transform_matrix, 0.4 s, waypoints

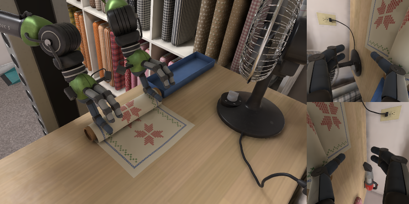R 496 -96 89, 92 -1 -40, 40 -1 92, 62, tips 0 -40 146, 12 39 147, -12 39 147. L 496 95 90, 92 -1 -40, -40 0 -92, 62, tips 0 40 145, 12 -39 147, -12 -39 146. Base. Camera 821 -301 482, -51 56 -65, 71 70 4
right matrix: 0.007 0.398 0.917 0.496 1.000 -0.006 -0.005 -0.096 0.003 0.917 -0.398 0.089; gripper: 0.062; thumb: 0.000 -0.040 0.146; index: 0.012 0.039 0.147; middle: -0.012 0.039 0.147
left matrix: -0.007 -0.395 0.919 0.496 -1.000 0.002 -0.007 0.095 0.001 -0.919 -0.395 0.090; gripper: 0.062; thumb: 0.000 0.040 0.145; index: 0.012 -0.039 0.147; middle: -0.012 -0.039 0.146
base: 0.000 0.000 0.000

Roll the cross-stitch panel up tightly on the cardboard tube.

right matrix: 0.007 0.393 0.919 0.502 1.000 -0.004 -0.006 -0.096 0.002 0.919 -0.393 0.088; gripper: 0.064; thumb: 0.000 -0.042 0.146; index: 0.012 0.040 0.147; middle: -0.012 0.040 0.147
left matrix: -0.006 -0.391 0.920 0.484 -1.000 0.003 -0.006 0.094 0.000 -0.920 -0.391 0.103; gripper: 0.065; thumb: 0.000 0.042 0.145; index: 0.012 -0.040 0.146
